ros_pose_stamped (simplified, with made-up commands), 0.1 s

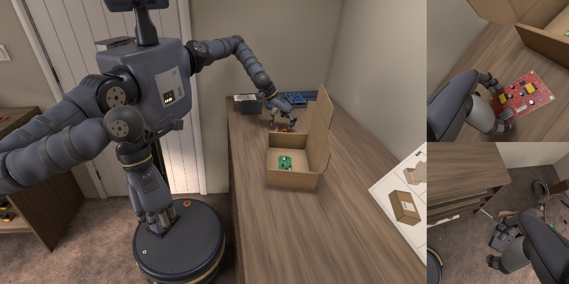R 358 -359 1014, -28 13 -95, 86 -40 -31, 37, tips 15 21 125, 24 72 125, 6 73 125, -10 40 66, -21 39 60. L 426 364 891, 0 0 -100, -99 -16 0, 63, tips 15 -8 125, 24 -86 125, 7 -85 125, -10 -40 66, -21 -40 59. Base. Camera 671 -597 1439, -46 70 -55, 86 51 -5
right_pose: {position: {x: 0.3583, y: -0.3594, z: 1.0136}, orientation: {x: -0.832, y: -0.532, z: 0.085, w: 0.132}}
right_gripper: {position: 0.0366}
right_thumb: {thumb_x: 0.0151, thumb_y: 0.0209, thumb_z: 0.1246}
right_index: {index_x: 0.0238, index_y: 0.0723, index_z: 0.1253}
right_middle: {middle_x: 0.0062, middle_y: 0.0726, middle_z: 0.1250}
right_ring: {ring_x: -0.0100, ring_y: 0.0401, ring_z: 0.0662}
right_little: {little_x: -0.0211, little_y: 0.0394, little_z: 0.0597}
left_pose: {position: {x: 0.4263, y: 0.3640, z: 0.8912}, orientation: {x: -0.762, y: 0.648, z: 0.000, w: 0.000}}
left_gripper: {position: 0.0627}
left_thumb: {thumb_x: 0.0151, thumb_y: -0.0079, thumb_z: 0.1247}
left_index: {index_x: 0.0236, index_y: -0.0858, index_z: 0.1251}
left_middle: {middle_x: 0.0065, middle_y: -0.0854, middle_z: 0.1253}
left_ring: {ring_x: -0.0098, ring_y: -0.0403, ring_z: 0.0659}
left_little: {little_x: -0.0214, little_y: -0.0395, little_z: 0.0591}
base: {forward: 0.0000, left: 0.0000, turn_left: 0.000}

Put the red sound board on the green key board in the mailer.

right_pose: {position: {x: 0.3584, y: -0.3596, z: 1.0134}, orientation: {x: -0.832, y: -0.532, z: 0.085, w: 0.132}}
right_gripper: {position: 0.0371}
right_thumb: {thumb_x: 0.0147, thumb_y: 0.0204, thumb_z: 0.1244}
right_index: {index_x: 0.0241, index_y: 0.0726, index_z: 0.1255}
right_middle: {middle_x: 0.0062, middle_y: 0.0727, middle_z: 0.1251}
right_ring: {ring_x: -0.0102, ring_y: 0.0399, ring_z: 0.0658}
right_little: {little_x: -0.0207, little_y: 0.0393, little_z: 0.0597}
left_pose: {position: {x: 0.4264, y: 0.3660, z: 0.8821}, orientation: {x: -0.762, y: 0.648, z: 0.000, w: 0.000}}
left_gripper: {position: 0.0626}
left_thumb: {thumb_x: 0.0151, thumb_y: -0.0078, thumb_z: 0.1247}
left_index: {index_x: 0.0236, index_y: -0.0860, index_z: 0.1251}
left_middle: {middle_x: 0.0065, middle_y: -0.0856, middle_z: 0.1253}
left_ring: {ring_x: -0.0098, ring_y: -0.0403, ring_z: 0.0661}
left_little: {little_x: -0.0212, little_y: -0.0395, little_z: 0.0591}
base: {forward: -0.0002, left: 0.0000, turn_left: 0.000}
